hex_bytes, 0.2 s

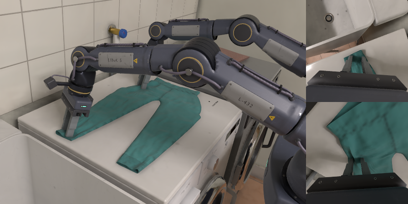R 4 508 1069, -22 97 -13, 49 0 -87, 22. L -204 508 717, -24 96 -15, -52 0 85, 28. Base. Camera 525, 5 48 88, 100 -10 0

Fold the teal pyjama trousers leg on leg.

80282E8008077F97FCDED8007CD80C8047E9802CB9800800800
